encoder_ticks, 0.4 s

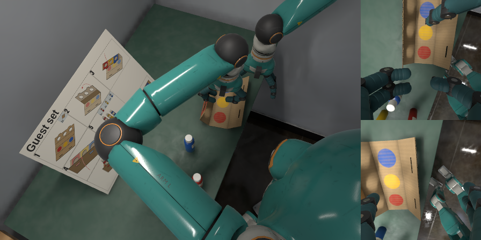R joints 126 59 -114 117 -72 53 30, 406 -116 99, -5 10 -99, -75 -66 -3, 126, tips 0 -75 146, 12 73 147, -12 74 147. L joints 102 40 -67 110 -92 95 -47, 410 9 155, 7 -1 -100, -75 -66 -5, 25, tips 0 22 129, 12 -21 131, -12 -21 131. Torso joints 445. Base. Camera 138 277 828, 39 -18 -90, -57 -82 -8
3479,2723,751,3383,1233,2656,2387,126,0,-75,146,12,73,147,-12,74,147,3204,2500,1287,3301,1006,3126,1517,25,0,22,129,12,-21,131,-12,-21,131,445,0,0,2048

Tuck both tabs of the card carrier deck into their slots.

3501,2706,793,3300,1311,2738,2325,126,0,-75,145,12,74,147,-12,74,147,3203,2500,1287,3300,1007,3125,1515,26,0,22,129,12,-21,131,-12,-22,131,445,0,0,2048
